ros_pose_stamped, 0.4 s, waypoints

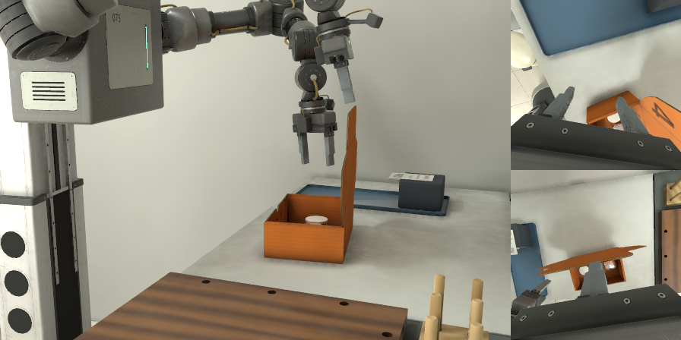R 594 28 323, 25 -1 -97, -1 -100 0, 0. L 502 276 144, 11 -1 -99, 81 -59 9, 76. Base. Camera 679 -1144 410, -23 95 -20, 97 23 0
right_pose: {position: {x: 0.5938, y: 0.0285, z: 0.3231}, orientation: {x: 0.992, y: -0.007, z: 0.127, w: 0.002}}
right_gripper: {position: 0.0000}
left_pose: {position: {x: 0.5018, y: 0.2756, z: 0.1443}, orientation: {x: 0.889, y: 0.454, z: 0.045, w: 0.028}}
left_gripper: {position: 0.0762}
base: {forward: 0.0000, left: 0.0000, turn_left: 0.000}

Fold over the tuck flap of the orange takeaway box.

right_pose: {position: {x: 0.5975, y: 0.0361, z: 0.3221}, orientation: {x: 0.991, y: -0.007, z: 0.136, w: 0.003}}
right_gripper: {position: 0.0003}
left_pose: {position: {x: 0.5023, y: 0.2738, z: 0.1447}, orientation: {x: 0.889, y: 0.456, z: 0.045, w: 0.026}}
